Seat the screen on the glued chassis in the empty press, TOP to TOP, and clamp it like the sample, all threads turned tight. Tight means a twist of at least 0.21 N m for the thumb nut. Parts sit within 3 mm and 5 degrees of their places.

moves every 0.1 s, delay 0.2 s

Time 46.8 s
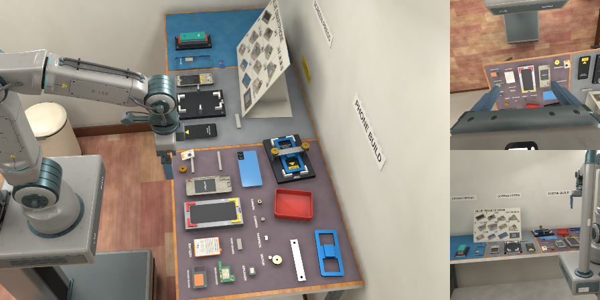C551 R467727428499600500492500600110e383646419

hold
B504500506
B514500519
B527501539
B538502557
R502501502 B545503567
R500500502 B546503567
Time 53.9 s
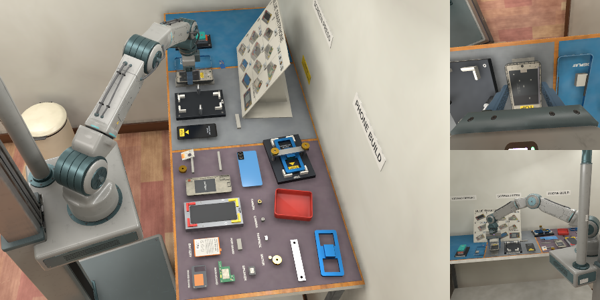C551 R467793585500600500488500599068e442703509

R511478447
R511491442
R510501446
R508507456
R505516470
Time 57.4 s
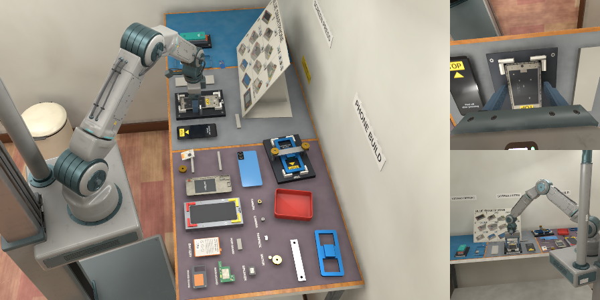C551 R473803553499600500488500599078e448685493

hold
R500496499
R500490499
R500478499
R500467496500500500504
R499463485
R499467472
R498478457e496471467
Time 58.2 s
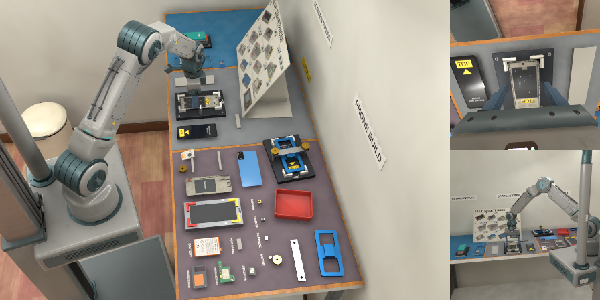C551 R473793552499600500487500599082e445677488

R497490446
R497501441
R497507445
R498514459
R499519473
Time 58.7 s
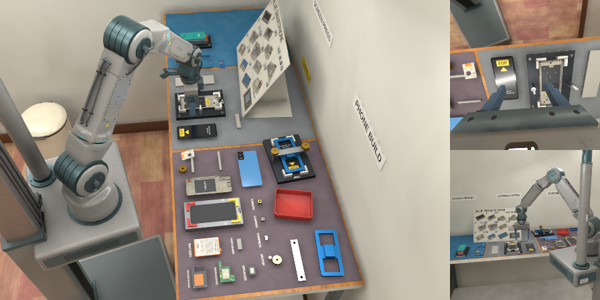C551 R472787525499600500488500599082e443664472

R499517488
R499510496
R500503500
hold
hold
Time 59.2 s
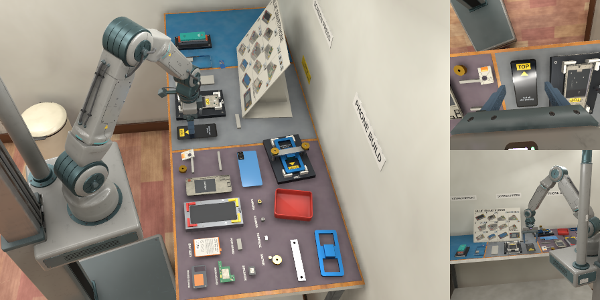C551 R472793518499600500488500599082e444665471

hold
hold
R500503500
R500508499
R500516499
R500522499
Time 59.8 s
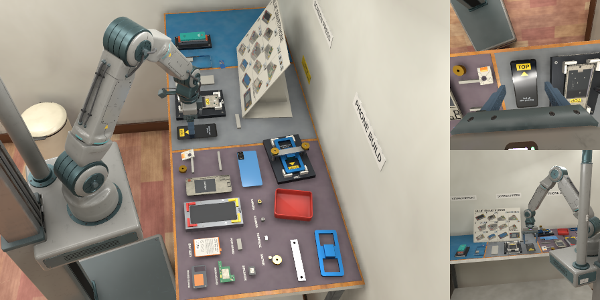C551 R472794518499600500488500599082e445666472

R501523500
R500521500
R500514500
R500507500
R500502500
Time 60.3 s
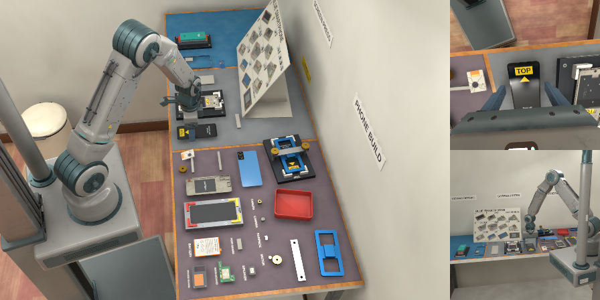C551 R472805518499600500488500599082e449671477

hold
R500500500500500500481
hold
hold
R500500500500500500496
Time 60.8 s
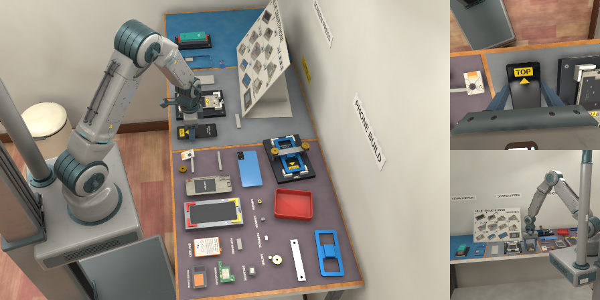C551 R472805518499600500488500599066e449671477

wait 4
R500495500
R500489500500499500500
R500475501500496500500
R501463504500490500500
R504458510500475500500
R506463516499460500500
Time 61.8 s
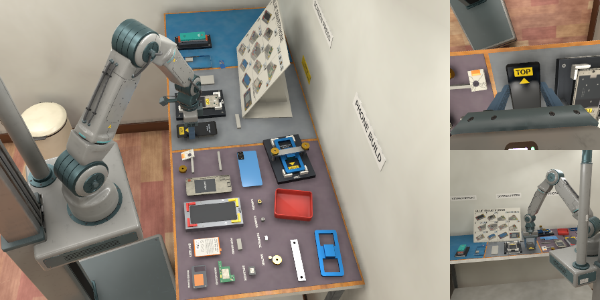C551 R472798519499600500484500599065e446667473

R507476520499450500500
R507488522500445500500
R508497522500443500500
R509500523500442499500
R508501524500443499500
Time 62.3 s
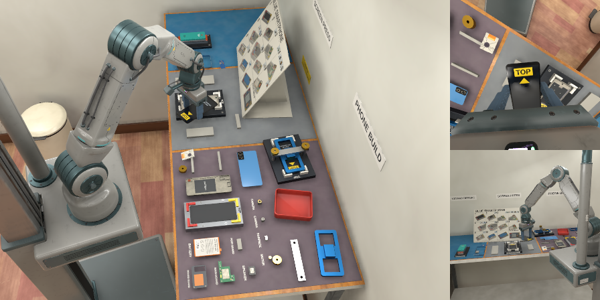C551 R475785529499600499414500550065e451667468

R507500524500443500500e524519501
R508500523500443500500e525520501
R509500523500442500500
R508500523500442500500
R507500523500443499500
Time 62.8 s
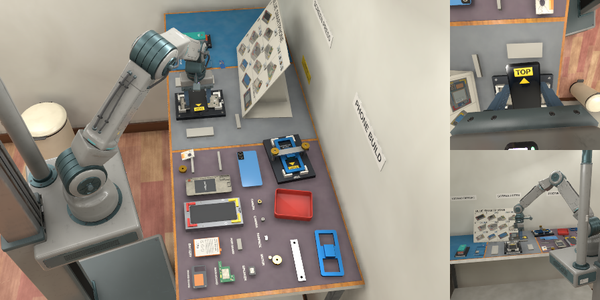C551 R479785540500600499407500463065e463677470

R507500522500444499500
R507500520500447500500
R506504517500454500500
R505510513501462500500
R502518508500474500500
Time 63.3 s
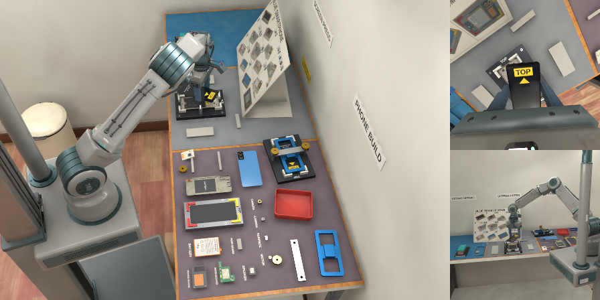C551 R483786552501600500485500401065e471688473

R501522505500485500500
R501519503500493500500
R500512501
hold
hold
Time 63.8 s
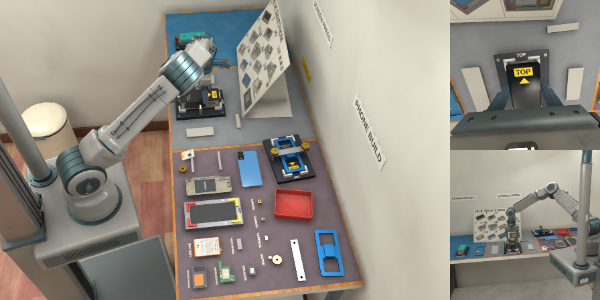C551 R483794554501600500513500401065e474695476

R500500500
hold
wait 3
R500502500
R499505500
R498510501
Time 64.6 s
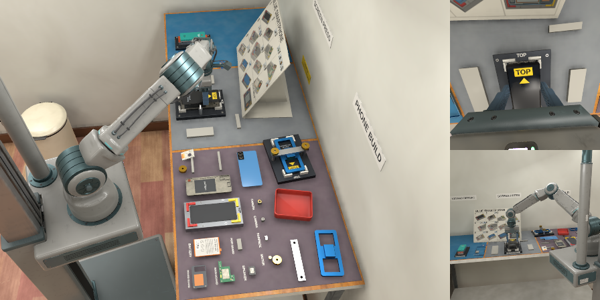C551 R483795554501600500512500401065e474695476

R498513501e504509502
R500513500
R501511499
R500506500
R499503500
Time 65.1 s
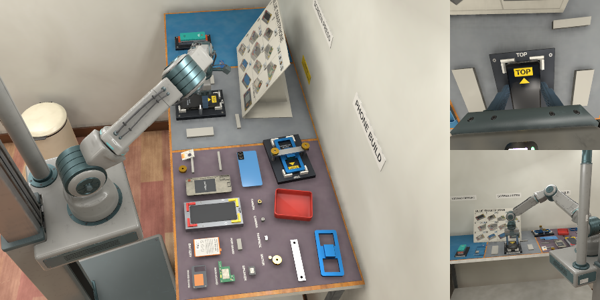C551 R483801555501600500512500401065e476699478

hold
hold
R500501500500500500510
R500501500500500500507
hold
hold
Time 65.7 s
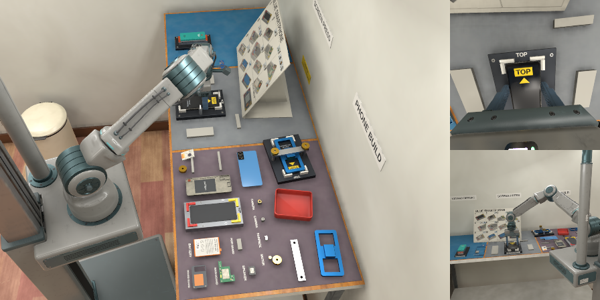C551 R482801555501600500512500401075e476699478

R501499500
R501496500
R500495500500500500468
hold
hold
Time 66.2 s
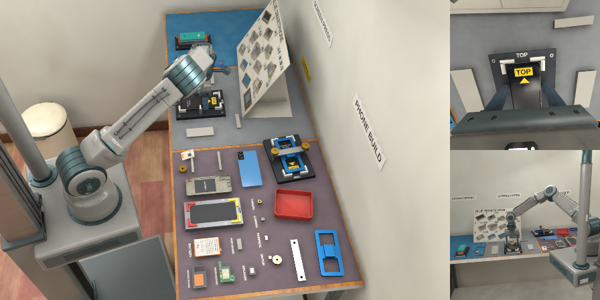C551 R483800555501600500512500401043e476699478

hold
R500501499
hold
R500502500
R500503500
R500503499
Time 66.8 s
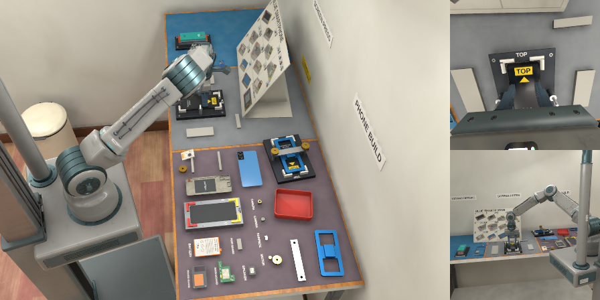C551 R483801555501600500512500401040e476699478

R499502498
hold
R500502500
R501502501
R502502502
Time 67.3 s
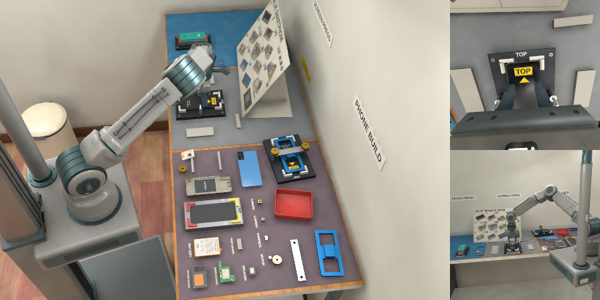C551 R482801554501600500512500401040e476699478

R502502502
hold
hold
R501498500
R501491500501500500507
R501476499
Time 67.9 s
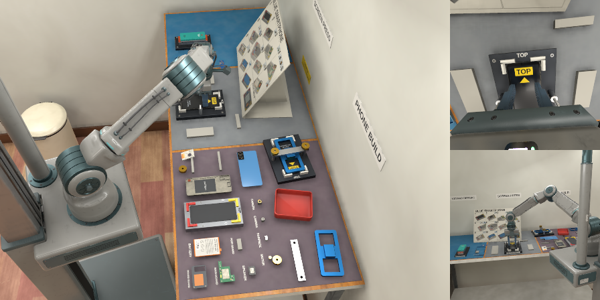C551 R483801555501600500512500401040e476699478

R503463495500502500500
R509459484500506500500
R517464471500510500500
R527476457500514500500
R532489448500516500500
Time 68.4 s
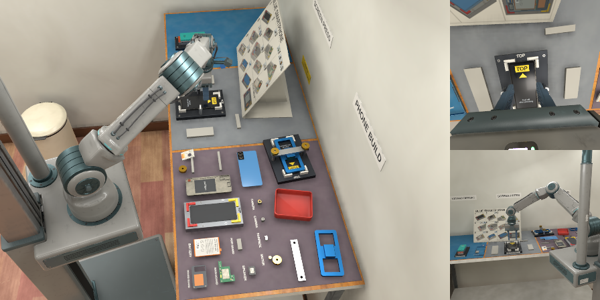C551 R487785549501600501505500400047e474689470

R535498443500517500500
R535499441500517500500e505487459
R535499441500517500500
R535500442500516501500
R536501442499516501500
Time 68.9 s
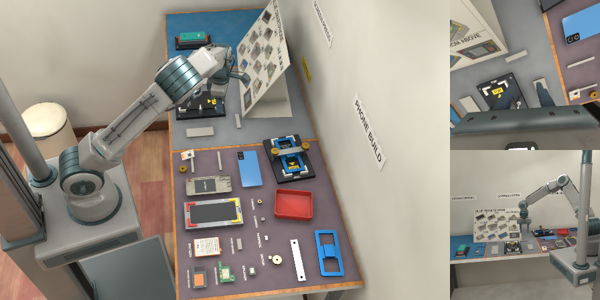C551 R504782521501600501476501403047e476680449

R536500443499517500500
R535500442500517500500
R535500442500517500500
R535500441500517500500
R536500442499517500500
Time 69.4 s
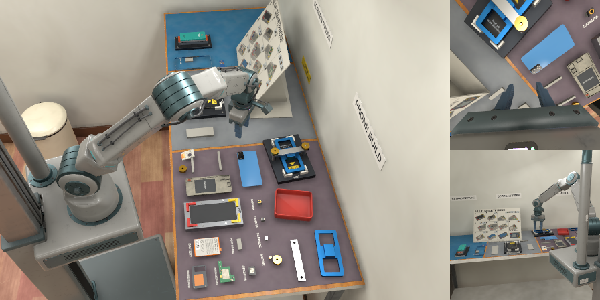C551 R521782495500600500451501413047e476677433

R536500441499517500500
R536500441500517500500e504508473
R536500441500517499500e505509473
R535499442500517499500
R535499443500517500500
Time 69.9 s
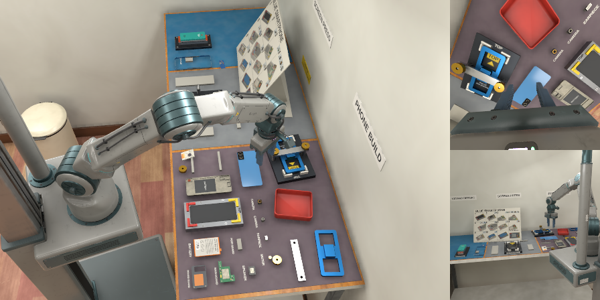C551 R539782466500600500427500431047e478680419

R535500443500517500500
R535500441500517500500
R535500441500517500500
R535500442500517500500
R535502442499517500500
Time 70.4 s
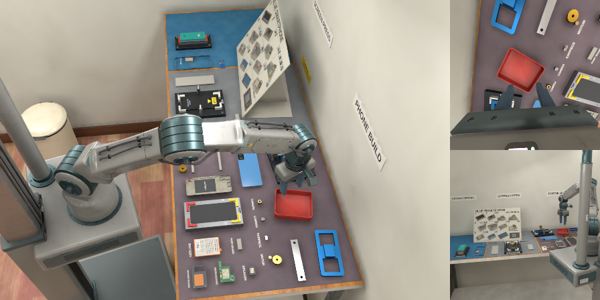C551 R558782437500600500410500456047e482688409

R535508443499516499500
R534515444500516499500
R532524448500516500500
R528527456500515500500
R519522471499510499500
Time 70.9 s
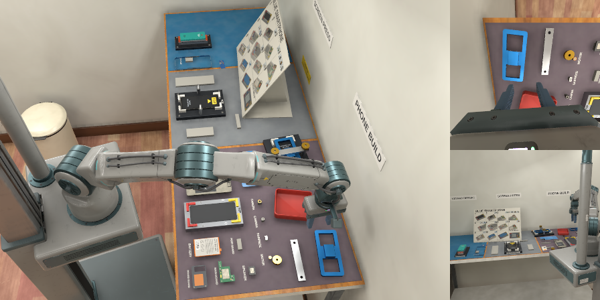C551 R576786408500600500401500484047e492709404

R510513485499506499500
hold
R501502499
hold
hold
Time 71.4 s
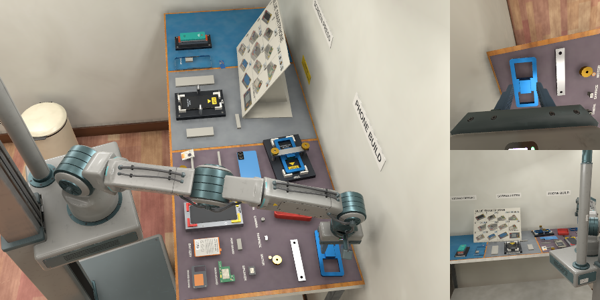C551 R583794397500600499400500498047e496722405

R500499500
hold
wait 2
R500503504
R500507508
R500513510
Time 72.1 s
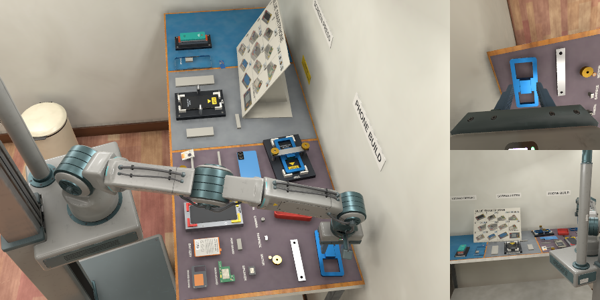C551 R583795398500600499400500498047e496722405

R500519510
R500521506
R501518502
R500512500
R500507500
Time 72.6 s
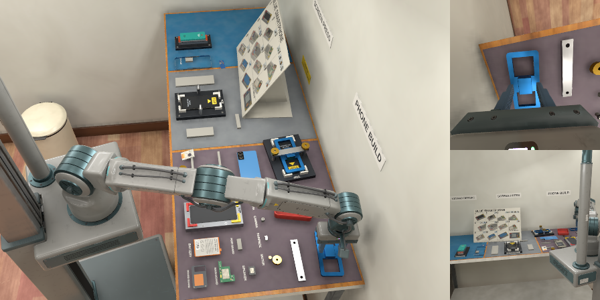C551 R583803401500600499400500498047e497725406

hold
hold
R500500500500500500478
hold
hold
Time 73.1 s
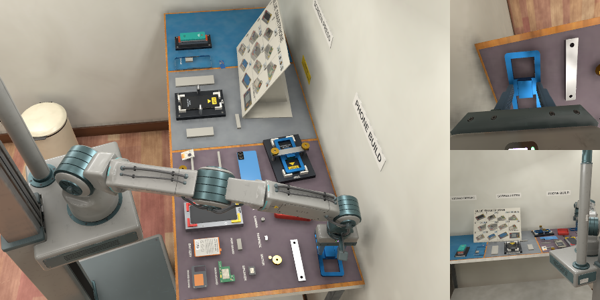C551 R583805401500600499400500498029e497726406

hold
hold
R500500501500500500493
R500500501500500500504
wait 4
R500495500
R500488500
R499473501
R496460504500502500500
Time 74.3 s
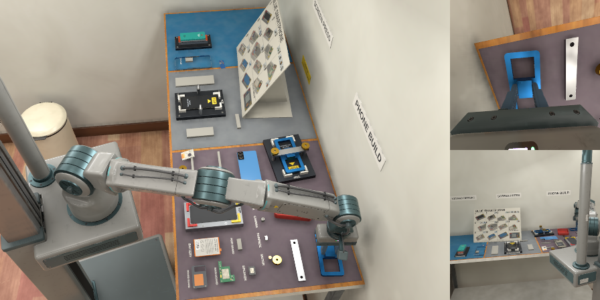C551 R583803401500600499400500498030e497725406

R488452516500506500500e487455497
R479452530500510500500
R470463544500512500500
R464476553501514500500
R461490558501515500500
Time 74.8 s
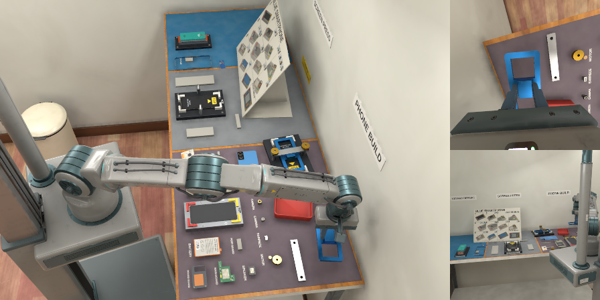C551 R577784409501600499400501507030e490702406

R460496557501515501500
R460500557500515501500
R461500557500515501500
R461499558500515500500
R461499557501515500500
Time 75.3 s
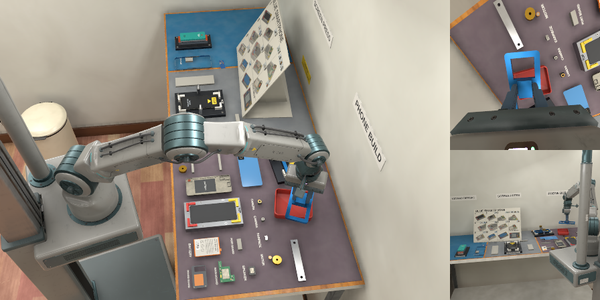C551 R557780438500600499406501533030e479682418

R461499557501515500500
R460499557500515501500e485485528
R460499558500515501500
R460500557500515500500
R461500557501516500500
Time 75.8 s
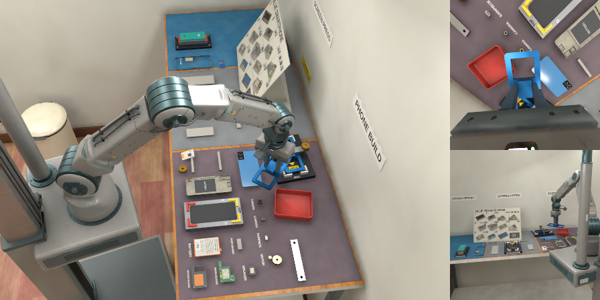C551 R536780466500600499418500557030e471672433

R461499558501516500500
R461499558500515500500
R460499557500515501500
R460499557501515501500
R461499557501515500500
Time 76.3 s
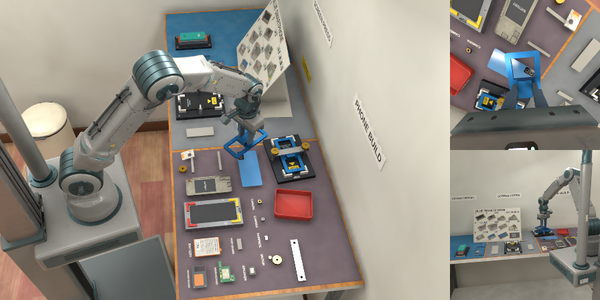C551 R514780498500600499438501578030e463668450

R460499557500515500500
R460499558500515500500
R460500558501515500500
R460500557501515500500e488508532
R462500554500515500500
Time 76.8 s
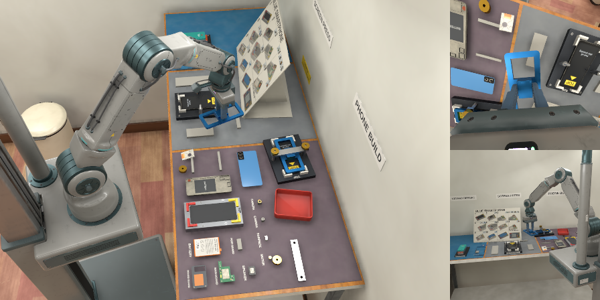C551 R495780524500600499459501591030e455669467

R465501550500514501500
R470508543501512501500
R477517534501510500500
R485527522500507500500
R491530513500505500500
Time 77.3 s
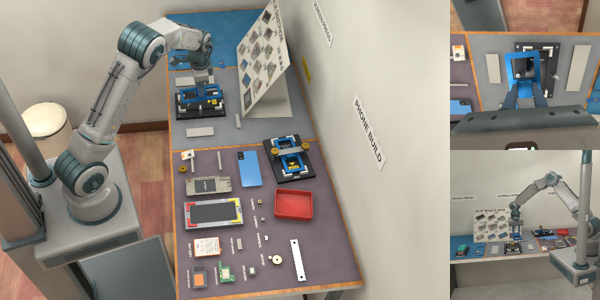C551 R477782549499600499481500598030e449675482

R497523505
R499512501
R500504499
hold
hold
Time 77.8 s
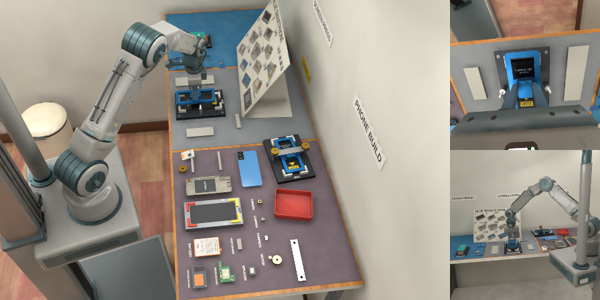C551 R474793553499600499487500599030e450681488

R500499500
hold
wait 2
R503501500
R507503500
R509508500
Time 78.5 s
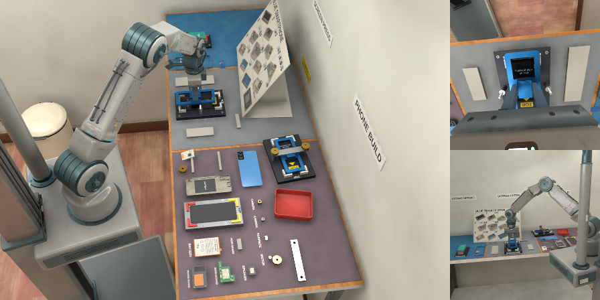C551 R475794554499600500487500599030e450681488

R509511499
R506511499
R503508500
hold
R500502500
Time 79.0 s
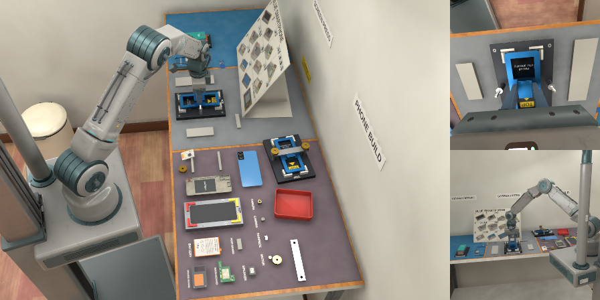C551 R478798554499600500487500599030e453684490

hold
hold
R500501499500500499512
hold
hold
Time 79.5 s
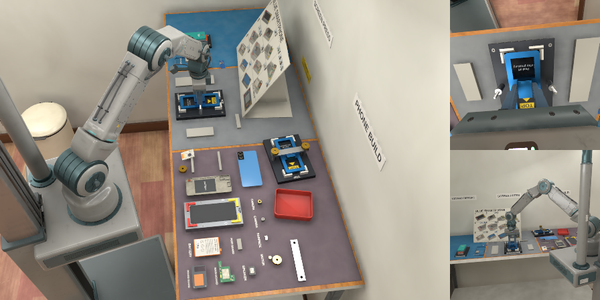C551 R478799554499600499487501599041e453685490

hold
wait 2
R500495500
R500488500500500500497
R501474496500499500500
R504464490500497500500
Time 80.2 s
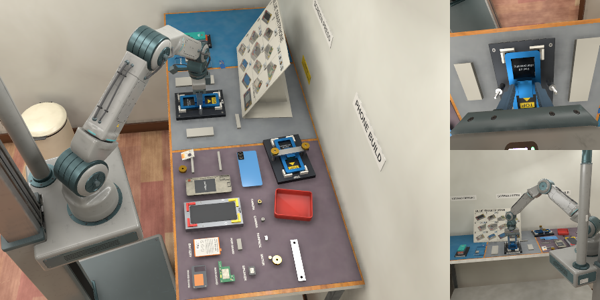C551 R478796554500600499487501599039e452684489

R512463476500492500500
R519472461500488500500
R526484448500485500500
R529494441500484500500
R531499438499484501500e515487459
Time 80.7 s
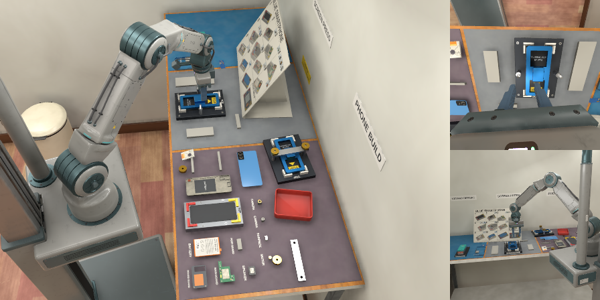C551 R486782536500600500469500595039e452672475

R531500437499484500500
R531500437500483500500
R530501437500483500500
R530500439499483500500
R530500438499484500500
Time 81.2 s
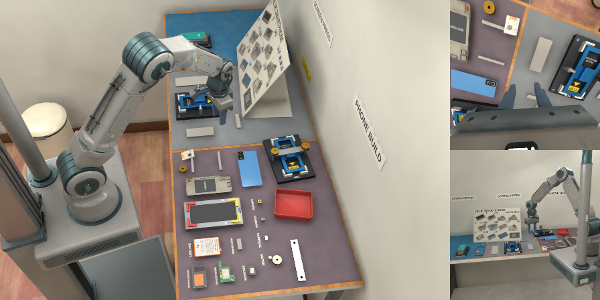C551 R501782508500600500446500584039e459667455

R530500438499484500500
R531500437500483500500
R531500437500483500500
R531500437499483500500e509504462
R531500437499484500500
